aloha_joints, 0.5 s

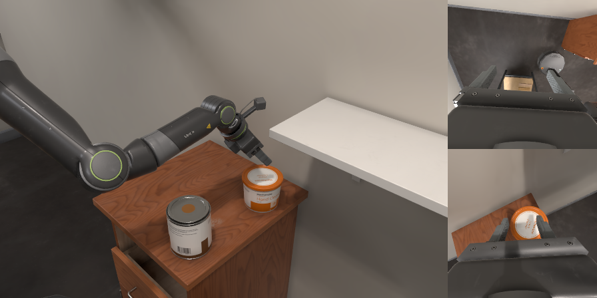R joints 22 40 76 32 -61 20, 641 -511 166, 61 -14 -78, -34 -93 -10, 60. L joints -52 146 23 -17 104 138, 472 642 609, 0 0 -100, 0 -100 0, 110. Torso joints 935. Camera -31 -1058 723, 59 61 -53, 71 -70 -1
[-0.902, 2.553, 0.402, -0.293, 1.813, 2.414, 1.00, 0.380, 0.693, 1.319, 0.555, -1.071, 0.341, 0.54, 0.935]

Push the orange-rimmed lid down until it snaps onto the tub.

[-0.892, 2.550, 0.412, -0.300, 1.810, 2.416, 1.00, 0.519, 0.603, 1.052, 0.394, -1.168, 0.335, 0.54, 0.935]
